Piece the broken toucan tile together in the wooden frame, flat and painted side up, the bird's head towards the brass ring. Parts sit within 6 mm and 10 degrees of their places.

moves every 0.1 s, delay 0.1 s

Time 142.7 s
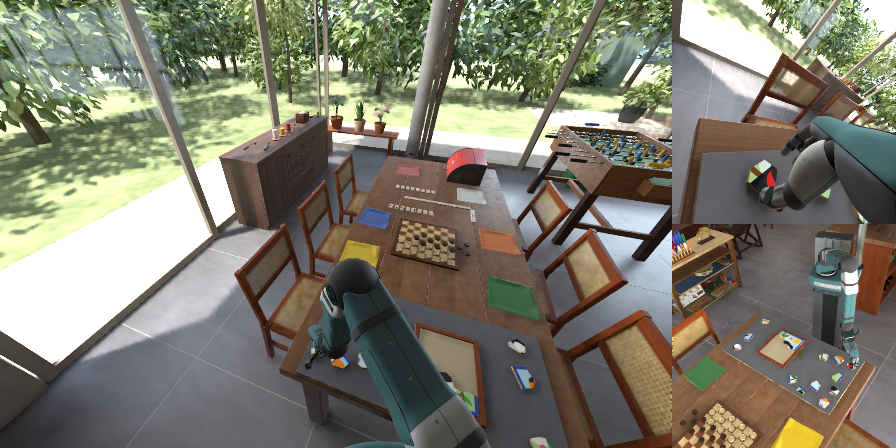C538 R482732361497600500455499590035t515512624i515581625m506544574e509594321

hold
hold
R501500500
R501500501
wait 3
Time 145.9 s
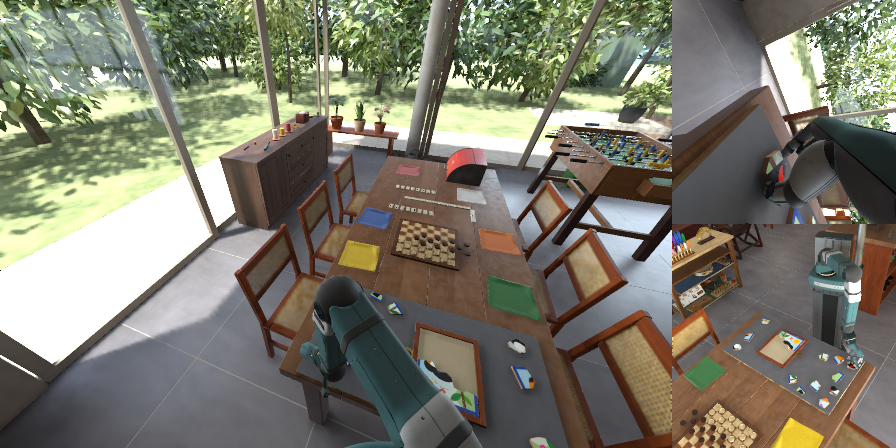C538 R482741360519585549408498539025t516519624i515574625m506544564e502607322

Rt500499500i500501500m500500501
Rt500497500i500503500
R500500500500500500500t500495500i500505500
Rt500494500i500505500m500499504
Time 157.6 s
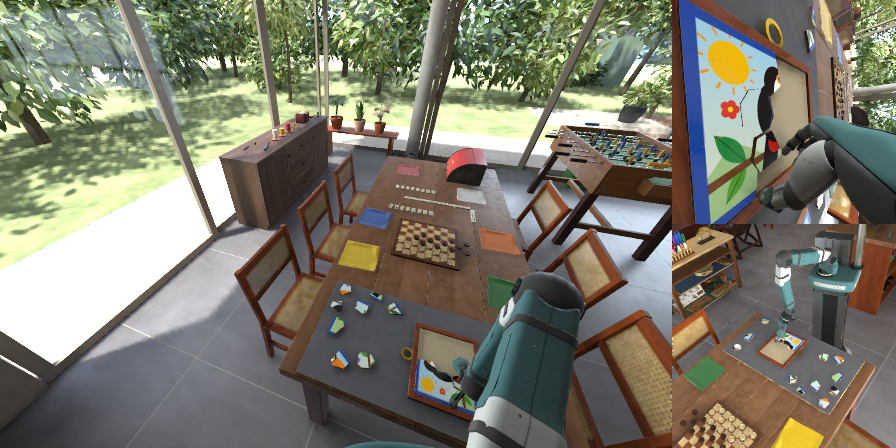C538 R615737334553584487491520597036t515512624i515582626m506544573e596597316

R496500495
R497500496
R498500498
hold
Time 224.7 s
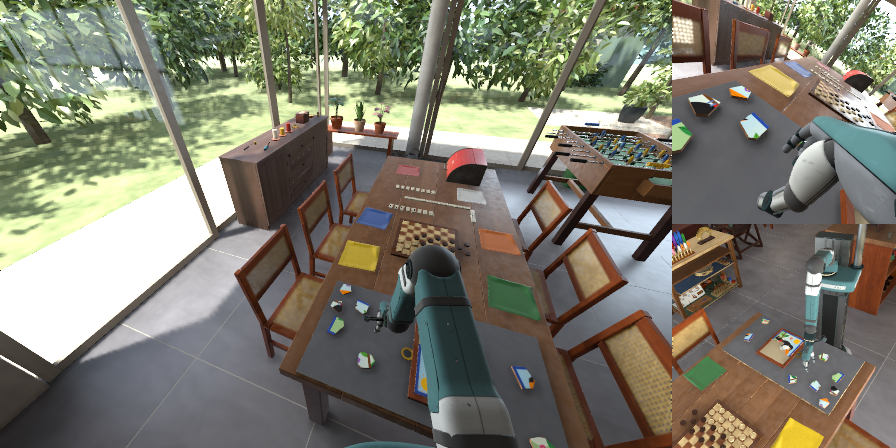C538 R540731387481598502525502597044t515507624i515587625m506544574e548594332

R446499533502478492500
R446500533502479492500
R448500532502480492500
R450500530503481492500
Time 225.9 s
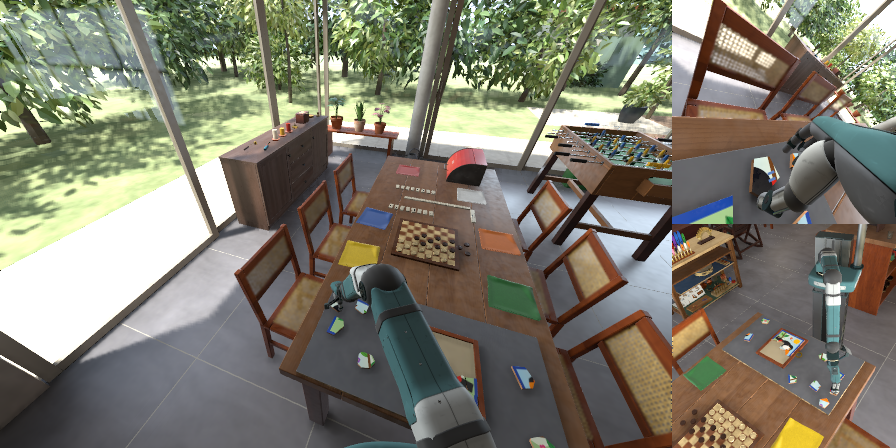C538 R502732411503600502470499595044t515507624i515587625m506544574e526609333

R501517502
R501519501
R501515500t500504500i500497500
R500511500i500494500m500500499
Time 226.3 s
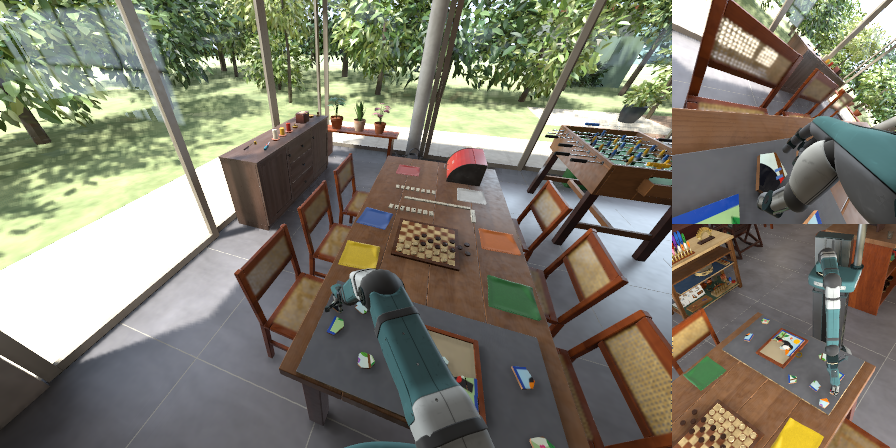C538 R502738412503600502470499596044t515507624i515587625m506544574e526615333

R500507500t500504500m499500500
R500503500t500504500i500494500
Rt500504500i500495500
Rt500499500i500499500m501500500
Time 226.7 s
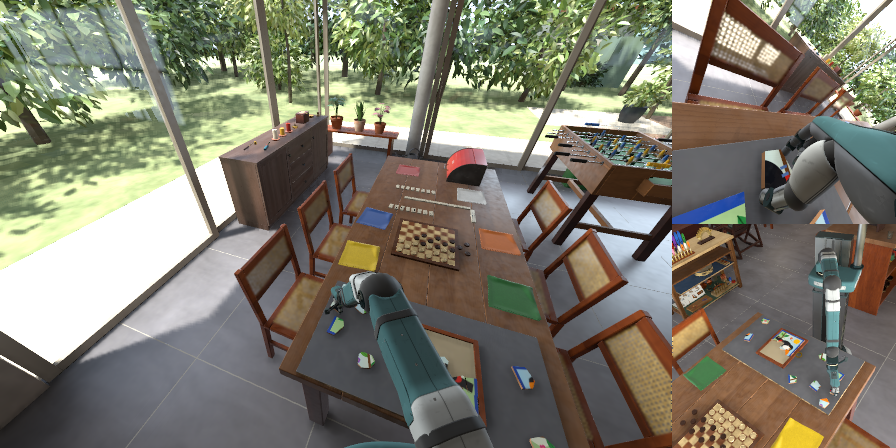C538 R502741412503600502470499596036t515511624i515580625m506544574e526618334

Rt500502500i500497500
Rt501507500i501493500m500500497
R500500500500502501500t501511499i501490499
R501500500499508506500m500500497
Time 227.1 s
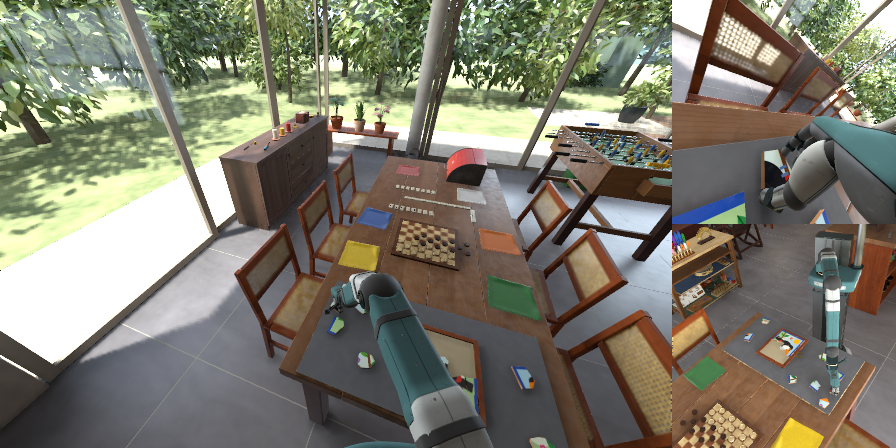C538 R502741412503600502471498596034t515512624i515578625m506544572e526618334

R503500500498515511500t501512499i501489499m500500497
R504501500498523517500m500500497
R505501499499528522500m500500497
R505502498502531526500m500500497
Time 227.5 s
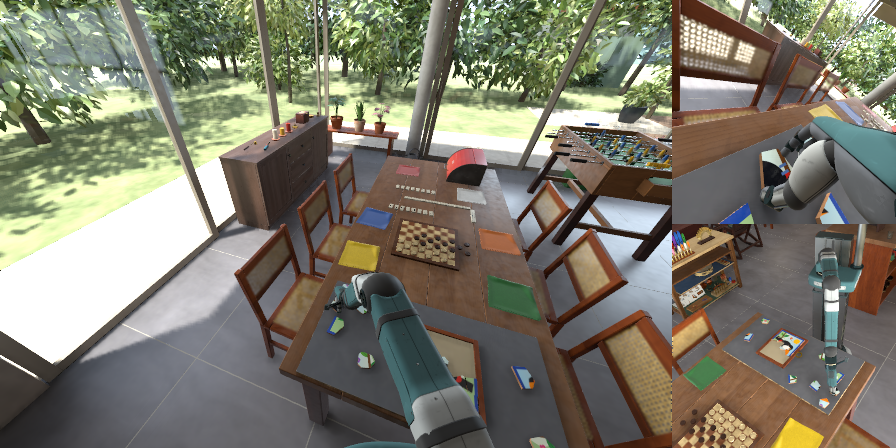C538 R502741412484599502497498600033t515513624i516577625m506544569e527618334

R505502498504529527500
R504502497506524525500t502510499m500500497
R503501498506517518500
R500491500500500500500m500500497
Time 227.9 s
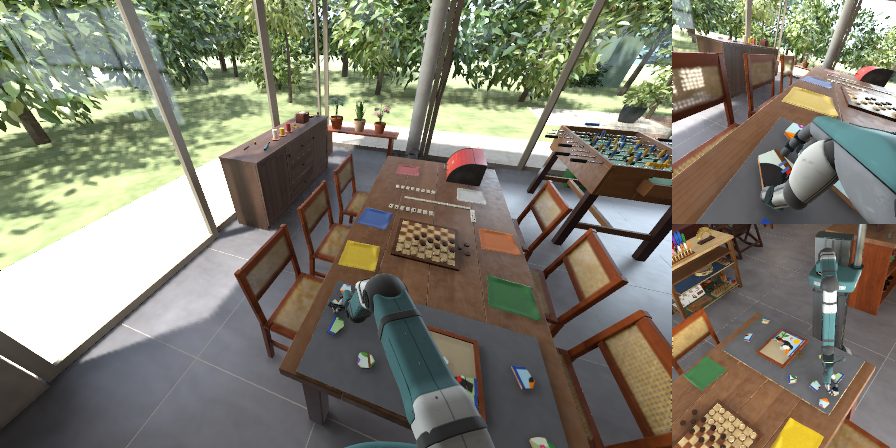C538 R503741411453586519535498594032t515514624i516577625m506544565e529619334

R499480501495486484500
R506472498495487485500
R516473490497496493500
R528482482498503498500
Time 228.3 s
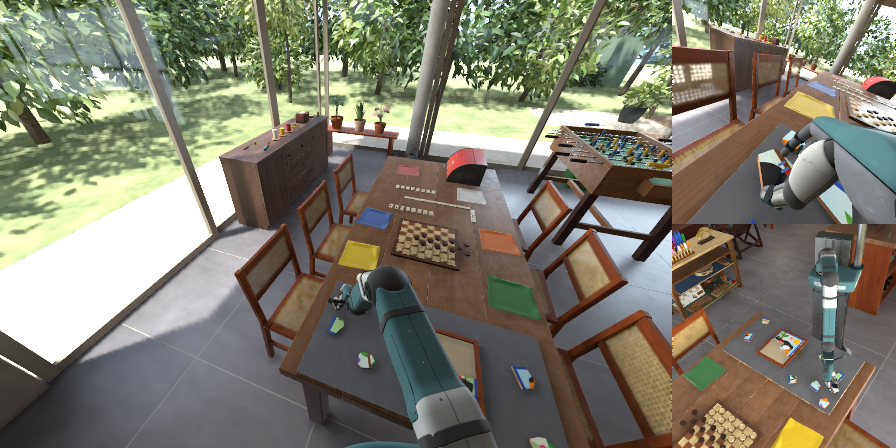C538 R505733410464592511524498597032t515514624i516577625m506544563e529612334

R537493475498506500500
R541499473498507500500
R542500473498507499500
R542500473497507499500
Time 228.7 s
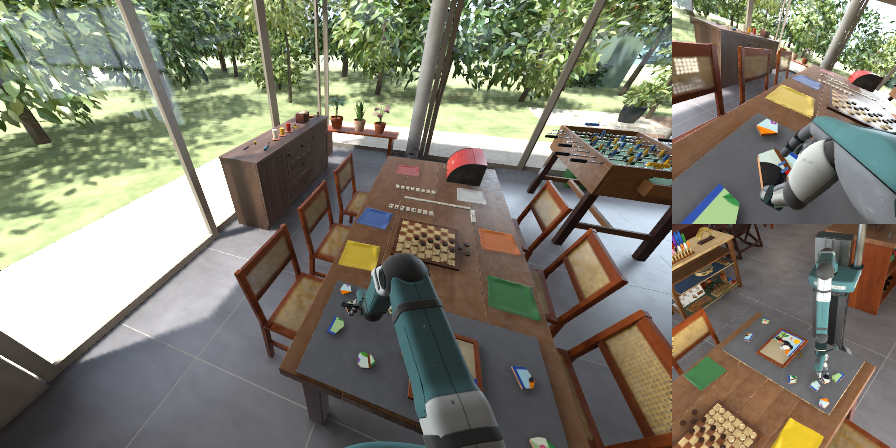C538 R520730400465593512532500595032t515514624i516577625m506544563e536601333

R543500473497508500500
R543500472498509500500
R543500472498509500500
R543500472498509500500
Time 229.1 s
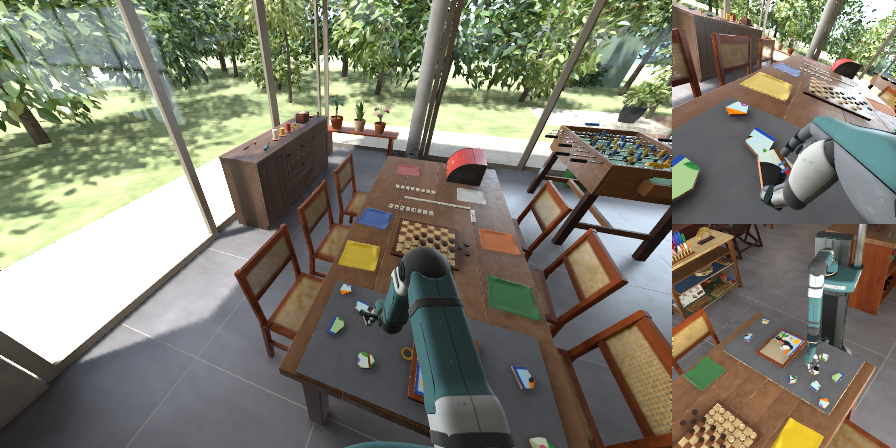C538 R538730389467593513543503590032t515514624i516577625m506544563e545596332

R543500473498509500500
R543500473497510500500
R544500472497510500500
R544500472498510500500
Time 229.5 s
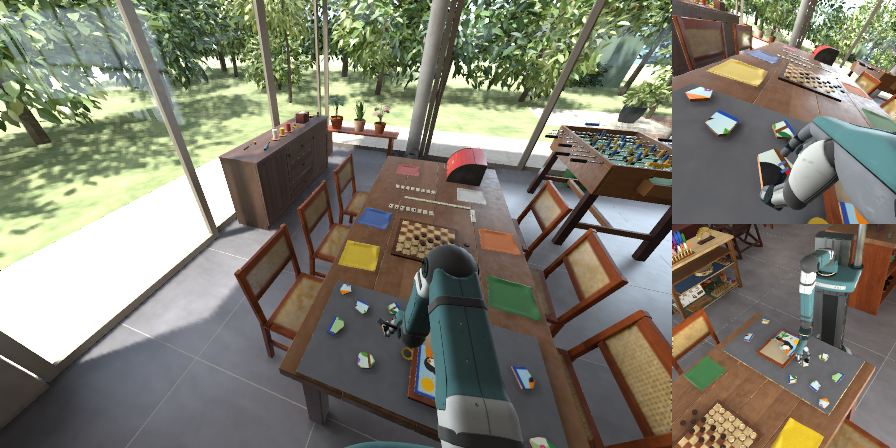C538 R556730377468594514556506583032t515514624i516577625m506544563e556593331

R544500473498511500500
R544500472498511500500
R544500472498512500500
R543500472498512501500
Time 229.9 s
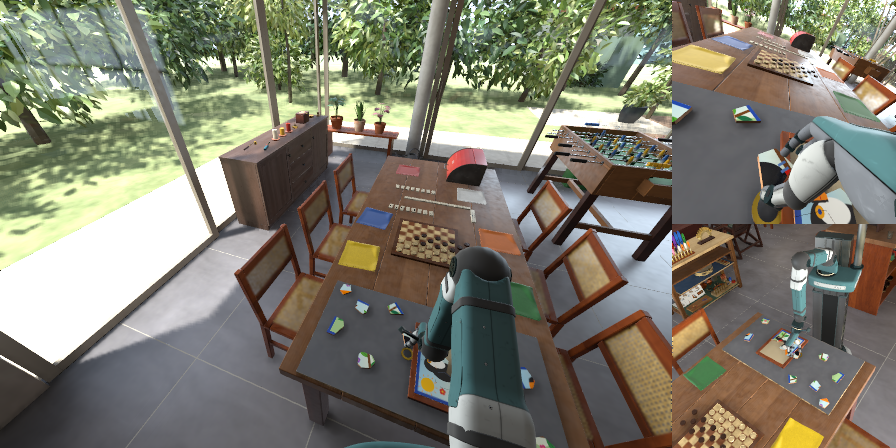C538 R574730366471594517568508573032t515514624i516577625m506544563e569591328

R543500472498512501500
R544500471498513501500
R544500472498513501500
R542500473498512500500
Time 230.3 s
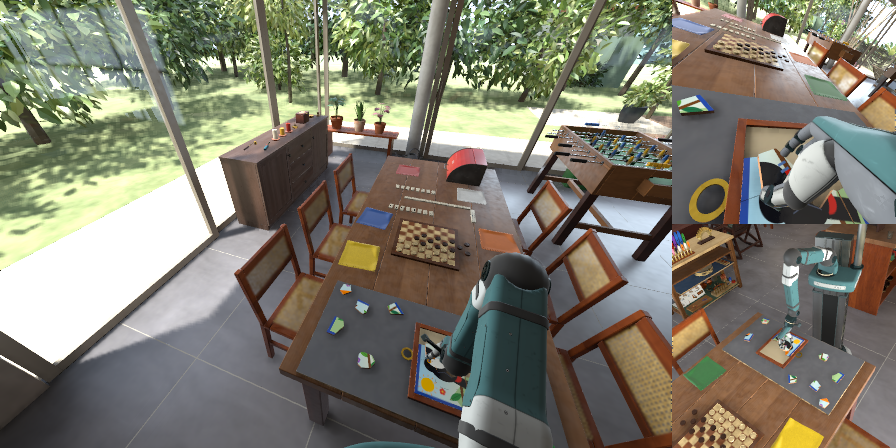C538 R592730354472594520581511558032t515514624i516577625m506544563e582590322

R537501475498510500500
R530507480498509500500
R522513486499506500500
R512510492499503500500
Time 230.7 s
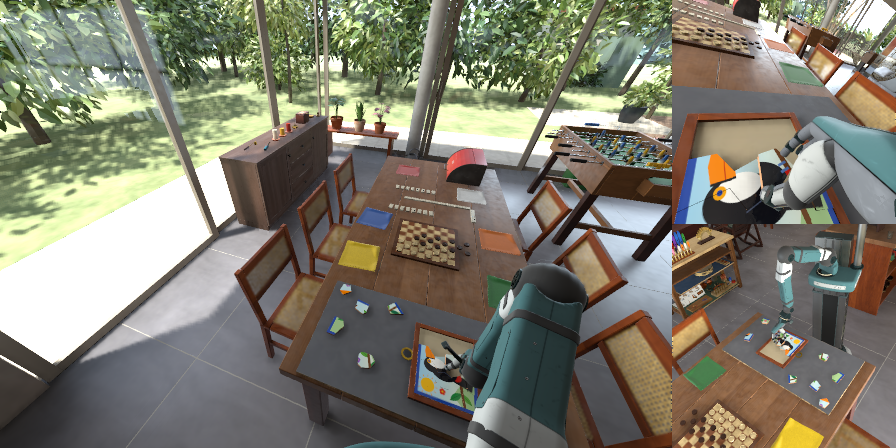C538 R606732345474594521588513546032t515514624i516577625m506544563e593591316

R505504496500501500500
hold
hold
R500500500500500500500
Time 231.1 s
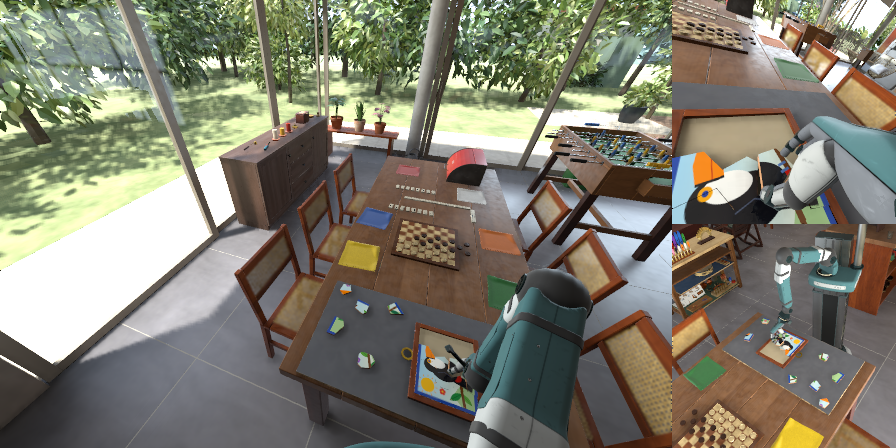C538 R608734344475594522589513544032t515514624i516577625m506544563e596593315

hold
R500501499502503501500
R501503496505509503500
R501506496506510503500
R501508498
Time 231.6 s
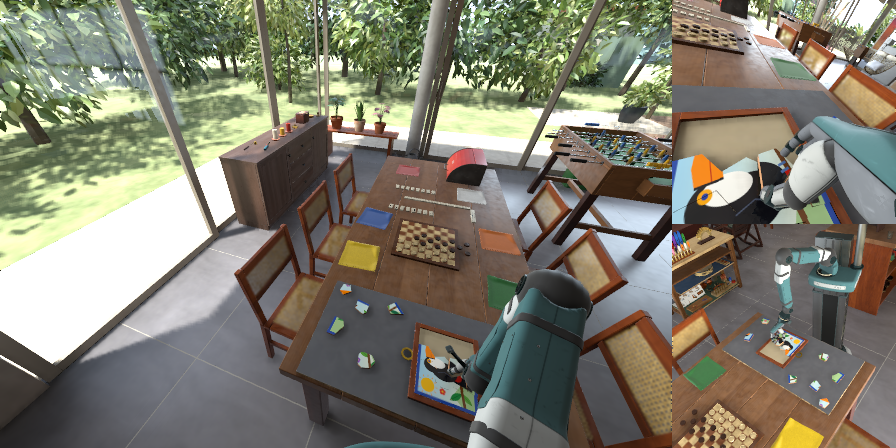C538 R608734343475593526591514540032t515514624i516577625m506544563e596595315

R501508500501502500500t500505500i500495500m500501500
R500506499t501500500i500499500m500501500
R500503499t500498500i500502500m500499500
Rt500496500i500504500m500499500
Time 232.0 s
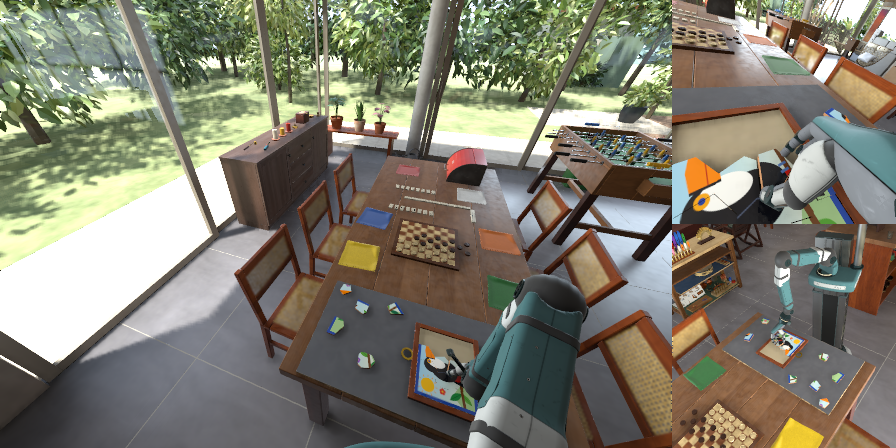C538 R608737343475592530593514535033t515513624i515578626m506545563e597598316

R500500500500500500500t500492500i500509500m500499503
R500499500t500494500m500500506
R499498505499501502500t500497500i500504500m500501507
R497497514498502506500m500500506
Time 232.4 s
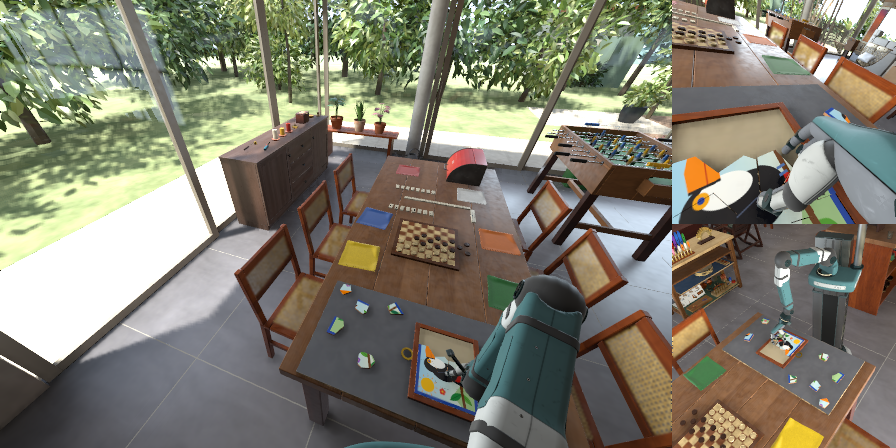C538 R608738343475592531593514535043t515507624i515586626m506543566e597599316

R495497516498502506500m500500505
R494498507
R494500499m500500502
R495500497500499500500
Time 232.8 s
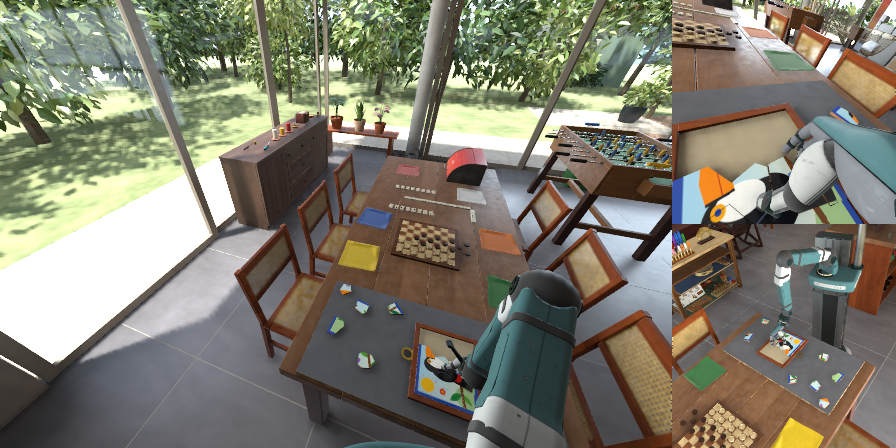C538 R606737347470591529592520533044t515506624i515587626m506544573e595596317

R496500498m500500501
hold
hold
hold
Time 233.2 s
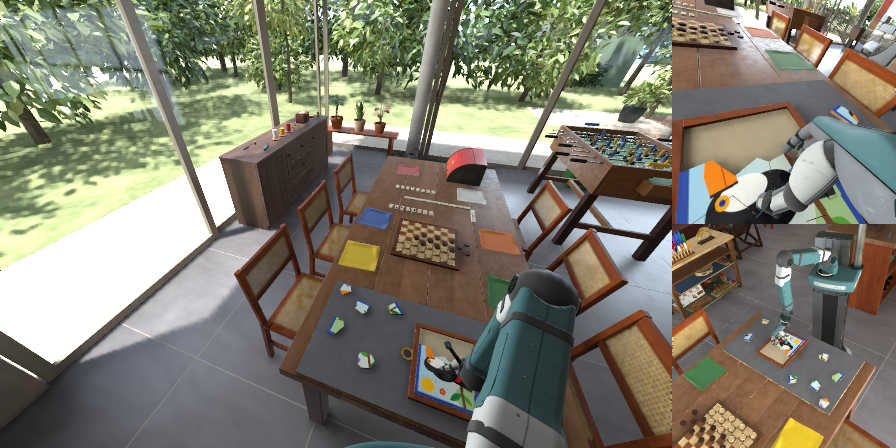C538 R605737346469591529592520534045t515506624i515587626m506544574e594596317

R501491500
R501483503
R493483511499495499500
R480489520499489498500
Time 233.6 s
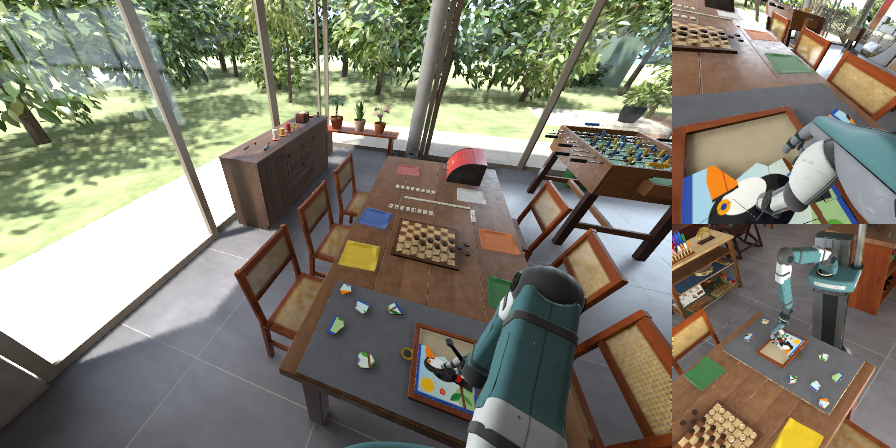C538 R605732348469591529592520534044t515506624i515587626m506544574e593593316

R466494531499482496500
R455497540499476494500
R450496545499474493500
R448494546499474494500
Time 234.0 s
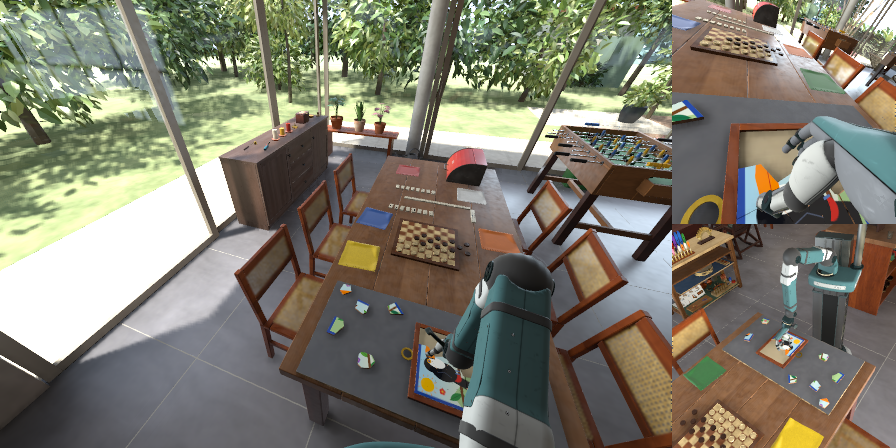C538 R590730361469593518580515559044t515506624i515587626m506544574e583590321

R448493546499475494500
R447493545500476493500
R447493545501477493500
R447493545501477493500
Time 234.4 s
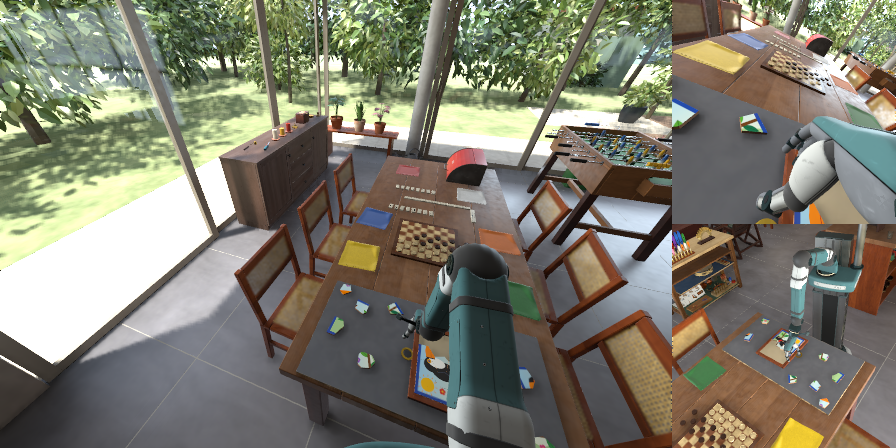C538 R569727379474596506555509583044t515506624i515587626m506544574e567589327

R447494544501478493500
R447494544501479494500
R448493543501480494500
R448493543502480493500
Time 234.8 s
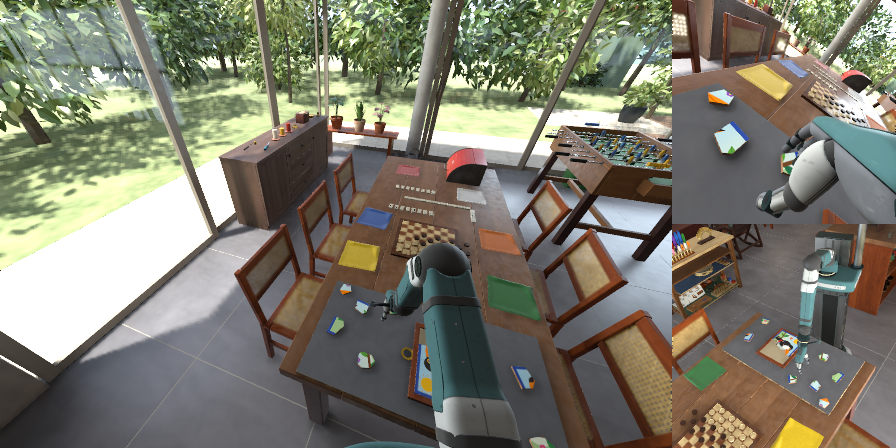C538 R548725397483599500526504596044t515506624i515587626m506544574e552592331

R448493543503481493500
R448494541503482494500
R451494539503483494500
R456495536503485494500
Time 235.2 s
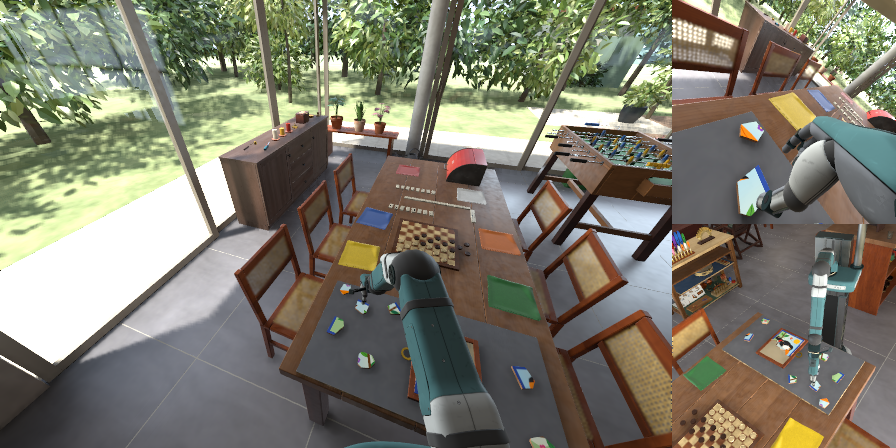C538 R527722415494600500499500600044t515506624i515587626m506544574e541599333

R466496528502489496500
R476497519502493497500
R487498510501496499500
R495499503
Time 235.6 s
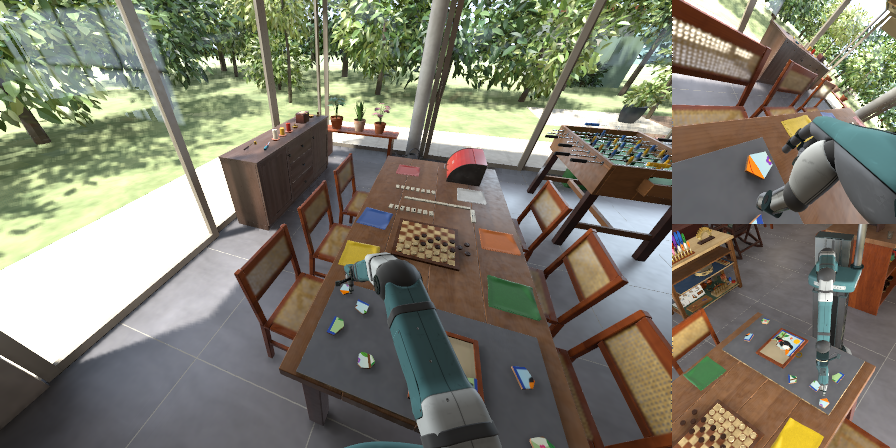C538 R514721426500600502484498599044t515506624i515587626m506544574e534607334

hold
R500500500501500500500
R500500500
hold
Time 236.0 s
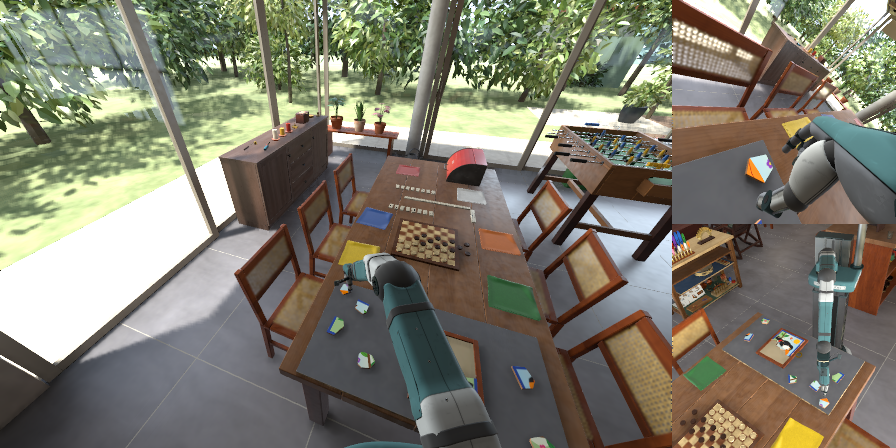C538 R513721426500600502483498599044t515506624i515587626m506544574e533608334

R500500500
R500505500e500505500
R500513500e500513500
R500519500e500519500
R500518500e500518500
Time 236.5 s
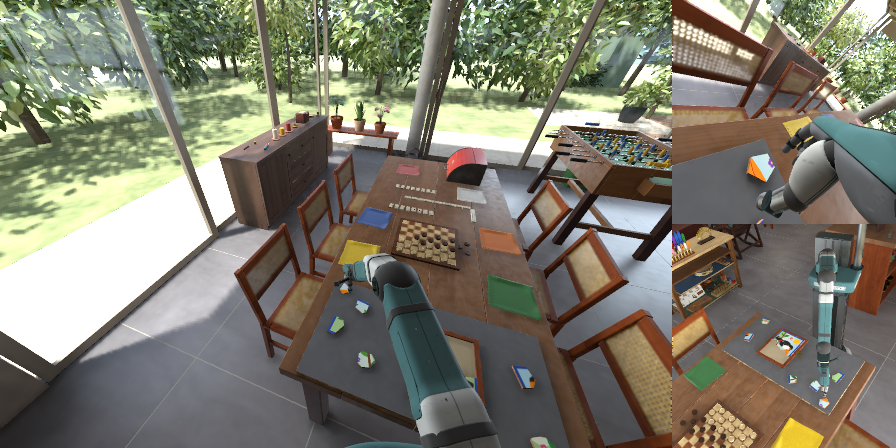C538 R513721426500600502483498599044t515506624i515587626m506544574e533608334

R500512500e500512500
hold
hold
hold
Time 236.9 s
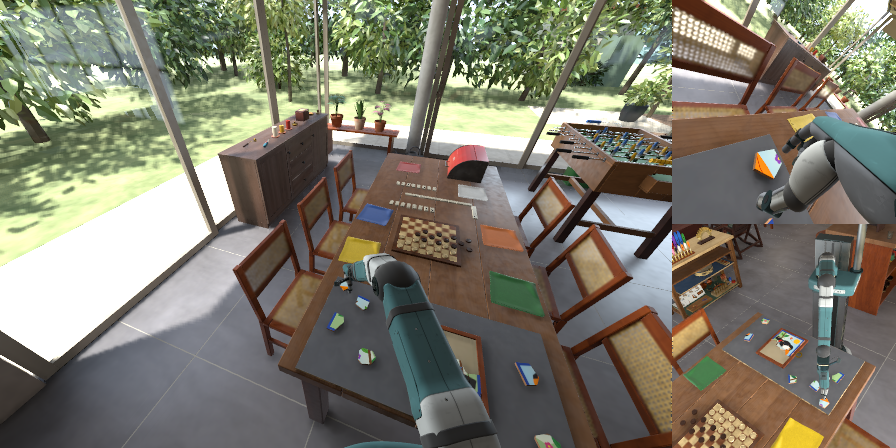C538 R513721426500600502483498599044t515506624i515587626m506544574e533608334

hold
R499501502502494496500t500503500i500497500
R496502504504487491500i500498500
R493505506506480486500t500503500i500498500
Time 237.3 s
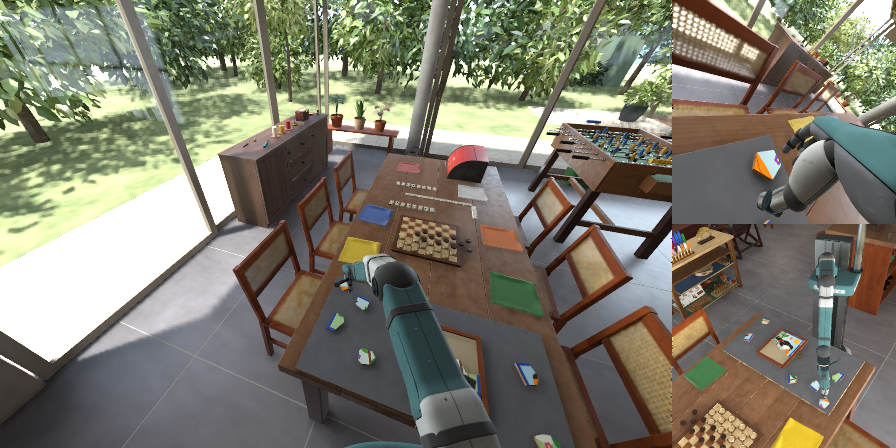C538 R513721427503600504477497597042t515507624i515585626m506544574e533609334

R492507507508476482500t500503500i500498500
R492507507509475481500t500499500i500501500
R492507506509477482500t500503500i500496500m500500499
R494505505507482486500t499500500i499500500m501500500
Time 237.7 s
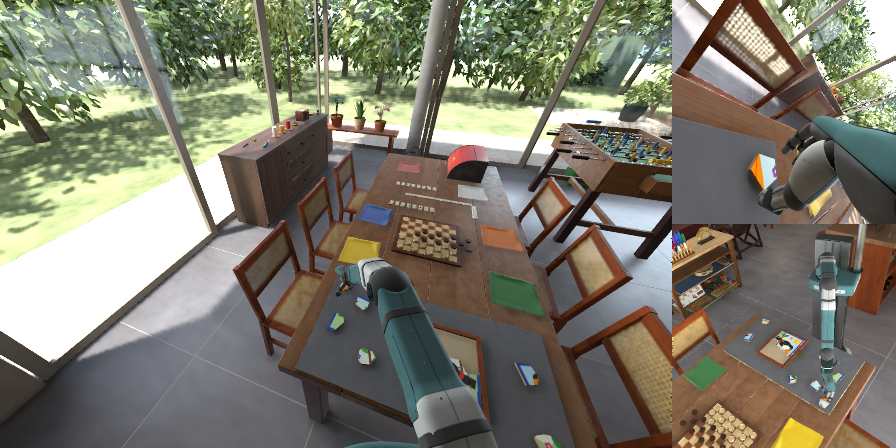C538 R511724430524595520445496583040t515509624i515584626m506544574e530613334

R496504503505488490500m500500501
R498502502503494495500t500499500i500502500m500500501
hold
hold
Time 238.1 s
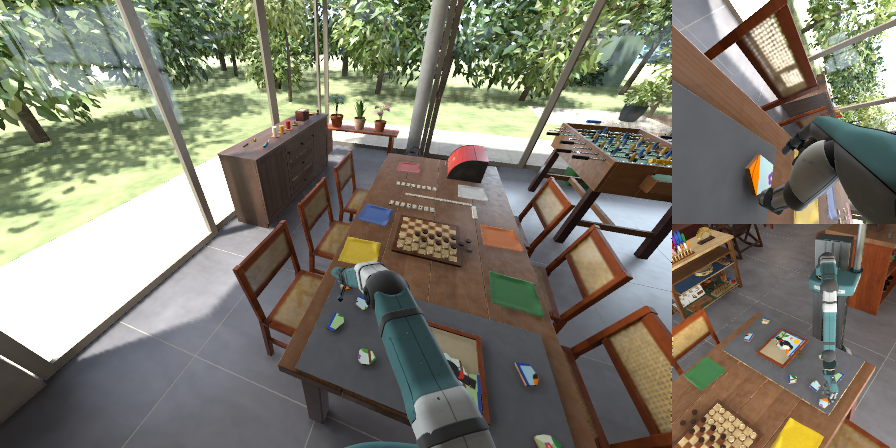C538 R509725432532590531433499574039t515510625i515584626m506544575e529616334

R500500500500500500500
R501501500
R504509504
R507517507500501500500
R505519505
R502515502t500504500i500496500
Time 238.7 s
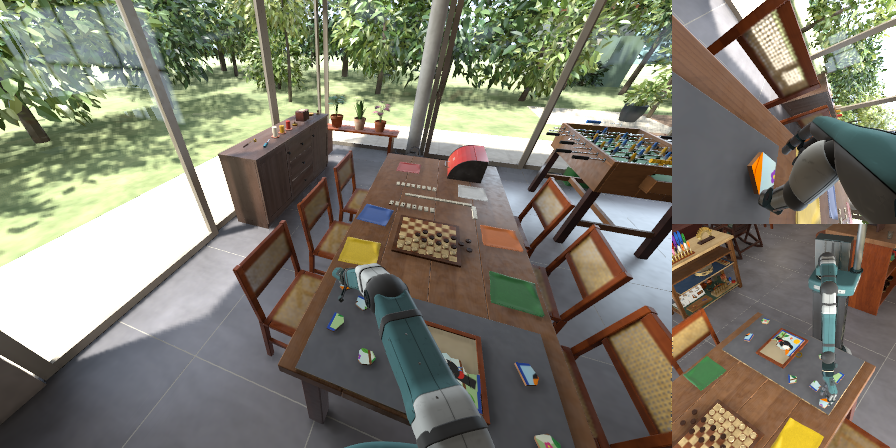C538 R511729434532590530433499574039t515510625i515584626m506544575e529621335

R500510500t500503500i500498500m500500499
R500507500t500504500i500497500
R500504500t500504500i500496500
Ri500495500
